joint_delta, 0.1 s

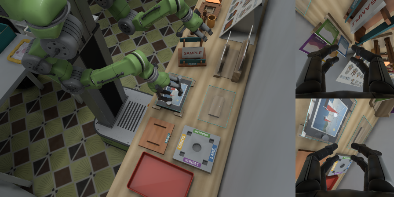R joints -18 -54 67 106 147 105 134, 417 -87 145, 51 17 -84, 71 47 52, 32, tips 18 -24 147, 18 24 147, -18 24 147, -18 -24 147. L joints -6 -34 56 111 26 -129 7, 453 246 191, 50 29 -82, -75 61 -24, 32, tips 18 24 147, 18 -24 147, -18 -24 147, -18 24 147. Torso joints 689. Base. Camera 596 -561 986, -28 42 -86, 92 39 -11

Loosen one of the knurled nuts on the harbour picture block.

R495554516446414644511501i500500500m500500500r500500500 L500500502499502497501499t500500500i500500500m500500500r500500500 T499 B500500500
